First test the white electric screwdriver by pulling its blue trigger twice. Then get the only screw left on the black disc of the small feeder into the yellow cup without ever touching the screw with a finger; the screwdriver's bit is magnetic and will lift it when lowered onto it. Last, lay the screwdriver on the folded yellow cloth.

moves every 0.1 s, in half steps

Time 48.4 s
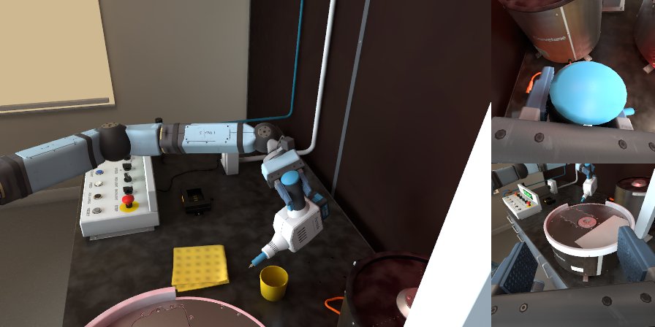C532 R422603240538507592592491463094e337673202 L535641440542550424410530470043e417625477

L406482548501522510500
L404488548501522512500
L404496548503524512500
L404504548501524512500e451466530
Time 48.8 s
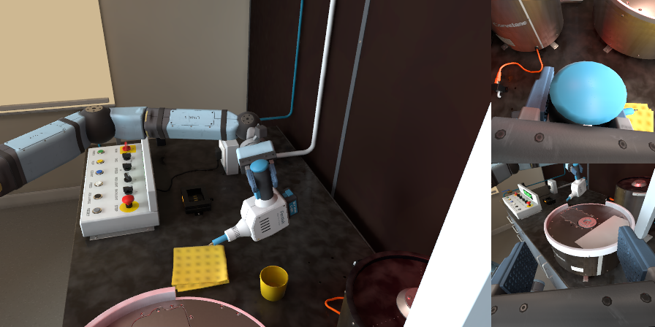C532 R422603240538507592592491463094e337673202 L517641449525552418403520483043e405617485

L404512548501524512500e452472528
L402518550501522512500e454466524
L401520552501522512500
L401522552501524514500
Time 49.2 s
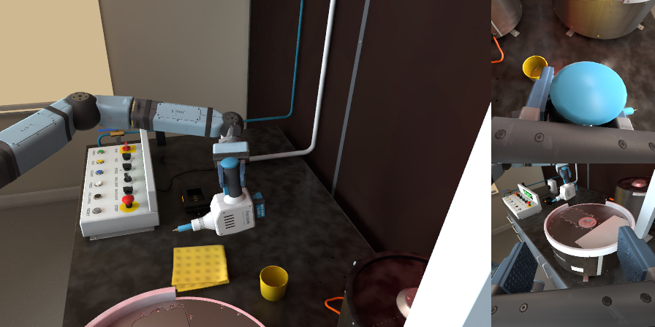C532 R422603240538507592592491463094e337673202 L494647461502551414400508502043e395610490

L406520546501524514500
L412524541503522512500
L429528528507516511500
L449532510513512509500
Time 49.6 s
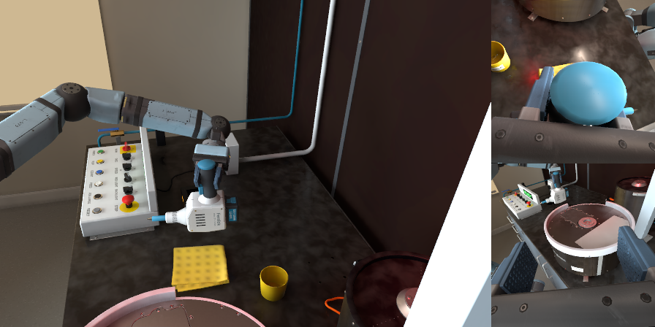C532 R422602240538507592592491463094e337673202 L477654468486552416401498516043e388604492

L469538489518508505500
L486544475522504504500
L495540465526500502500
L497534460530498500500
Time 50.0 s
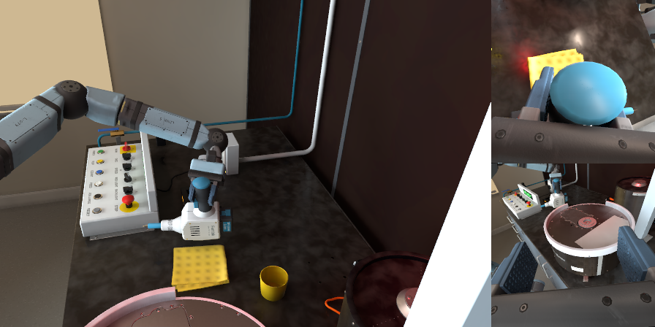C532 R422603240538507592592491463094e337673202 L475665462483565426402493517043e388603492

L498524456534500501500
L500518452536500503500
L500518450538498503500
L500518452538498501500
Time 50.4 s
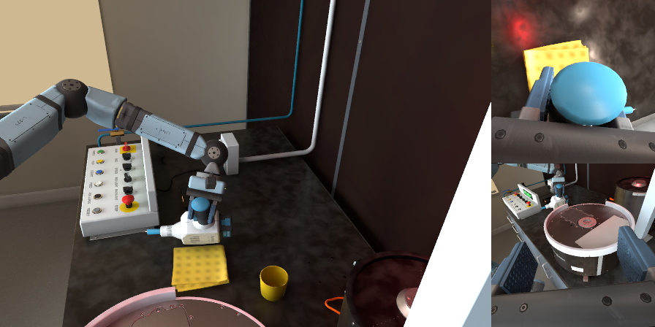C532 R422603240538507592592491463094e337673202 L475672451482582445402488514043e389602492

L500518454538500501500
L500522454538500501500
L500526454538500501500
L499530458538500501500
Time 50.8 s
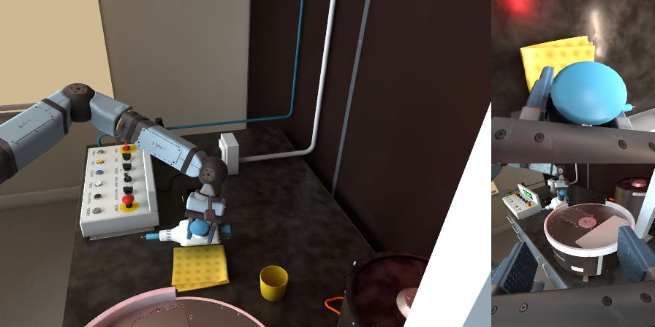C532 R422603240538507592592491463094e337673202 L476679441482594470402484510043e394604490

L499534460538500501500
L501536462536500503500
L501540466536498501500
L499542468536498499500
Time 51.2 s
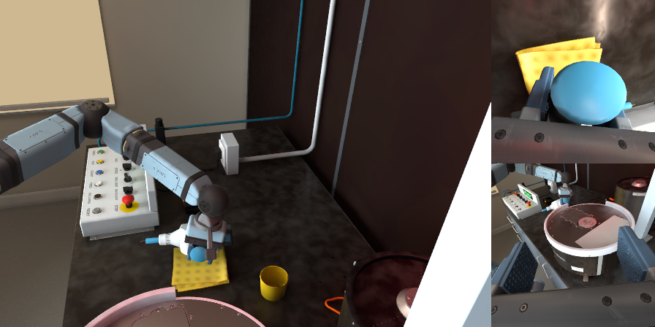C532 R422603240538507592592491463094e337673202 L476688433480598498402480504043e403614486

L498546472534500499500
L500548476534498501500
L500552480534498501500
L497554482534498499500e535556469
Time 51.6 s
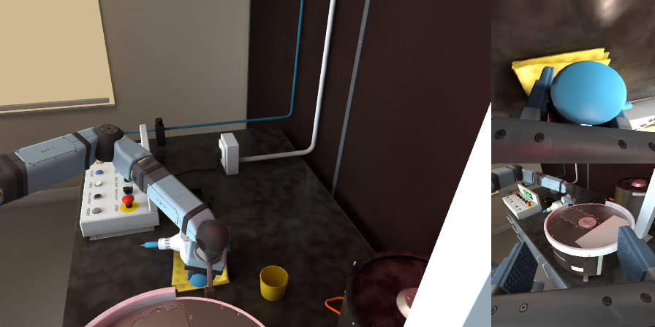C532 R422603239538507592592491463094e337673202 L476699428478594525402478499043e412628481

L497550486530498498500e531544470
L499542490524498498500
L498530494516498499500
L498524496506498500531
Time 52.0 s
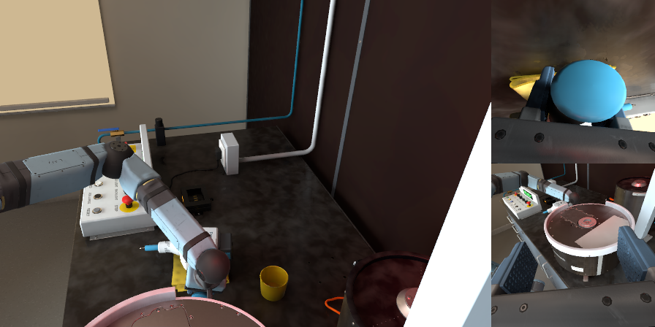C532 R422603239538507592592491463094e337673202 L476708426477588542403477495043e418638474

L498514498
hold
hold
hold
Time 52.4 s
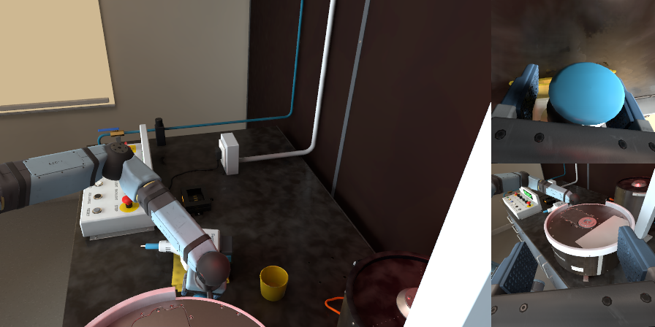C532 R421603239538507592592490463094e337673202 L476709426477588541403477494074e418639474

hold
L498502500500500500500
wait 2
L502494500500500500504
L504482500500500500506
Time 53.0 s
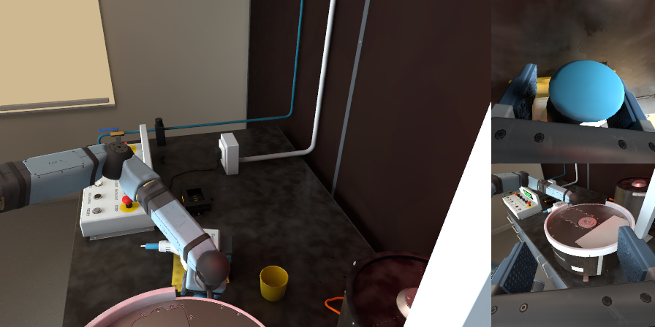C532 R421603239538507592592491463094e337673202 L476708426477589540403478494080e418638474

L506464500
L508448501
L508432499
L504420498
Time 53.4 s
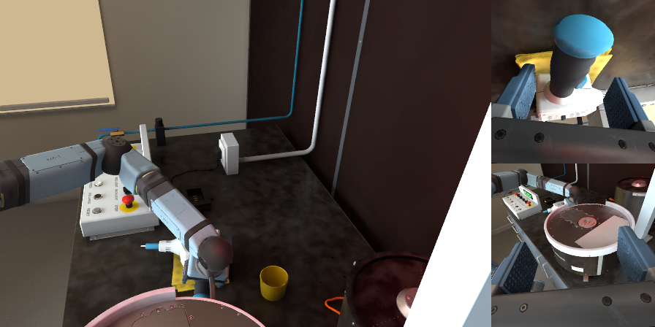C532 R421602239538507592592491463094e337673202 L478695426477589540403478494080e418635475

L496422500
L492432497
L494450500
L496468498
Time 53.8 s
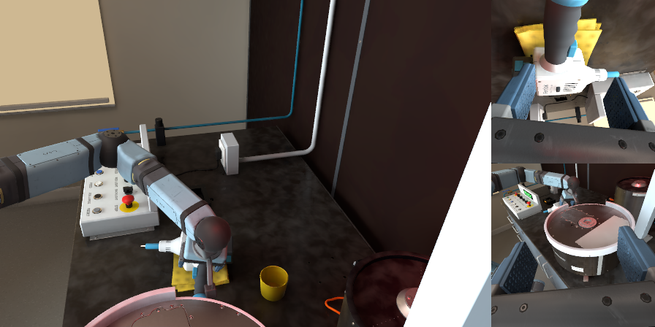C532 R421602239538507592592490463094e337673202 L477683426477589540403478494080e416631477

L498486500
hold
L500500500
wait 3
L500502500
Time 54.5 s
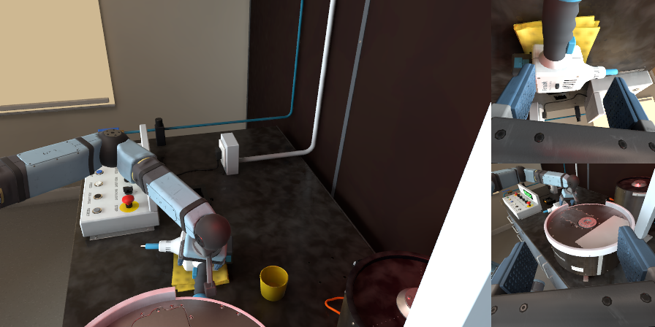C532 R421602239538507592592490463094e337673202 L476681426477589540403478494080e416631477

L502506500
L504506500
hold
hold
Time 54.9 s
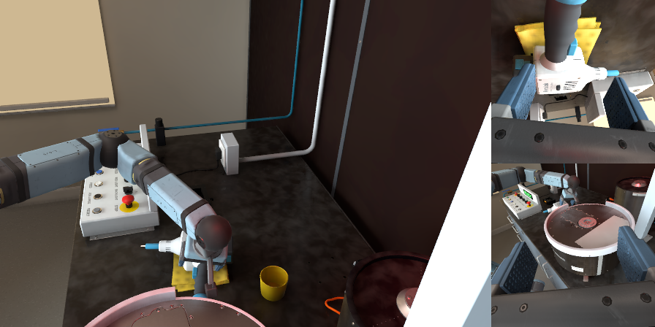C532 R421602239538507592592491463094e337673202 L477682426477589540403478494080e416631477

hold
hold
hold
hold
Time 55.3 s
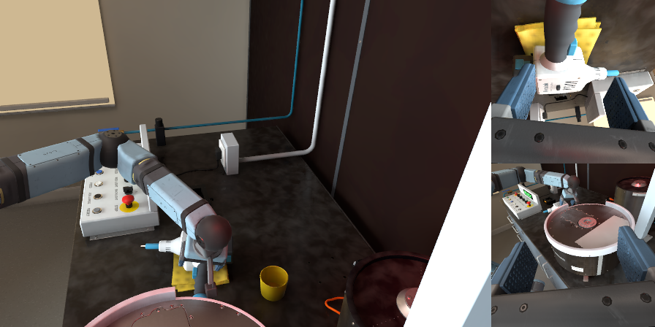C532 R421602239538507592592491463094e337673202 L477682426477589540403478494080e416631477

hold
hold
hold
hold
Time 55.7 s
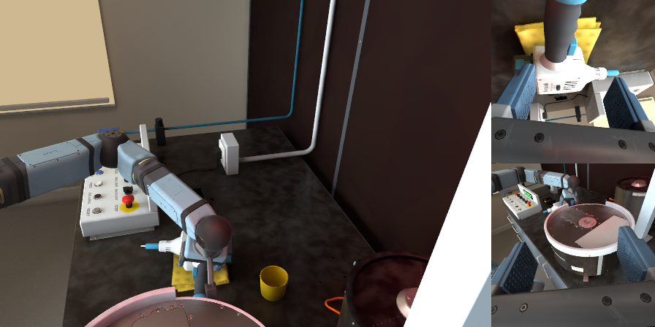C532 R421602239538507592592490463094e337673202 L477682426477589540403478494080e416631477

done
